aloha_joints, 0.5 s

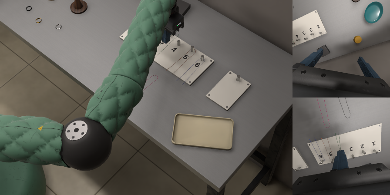R joints 104 31 -98 91 -79 88 -153, 841 -85 901, 0 0 -100, -52 85 0, 0. L joints 109 38 -95 89 104 -97 51, 846 187 1006, 0 0 -100, 0 100 0, 110. Torso joints 462. Camera 616 -1020 2054, 8 54 -84, 97 -25 -6
[1.901, 0.667, -1.658, 1.555, 1.820, -1.688, 0.892, 1.00, 1.814, 0.549, -1.716, 1.591, -1.374, 1.543, -2.666, 0.00, 0.462]

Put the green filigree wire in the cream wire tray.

[1.901, 0.668, -1.657, 1.555, 1.820, -1.689, 0.892, 1.00, 1.837, 0.630, -1.737, 1.608, -1.369, 1.543, -2.558, 0.03, 0.461]
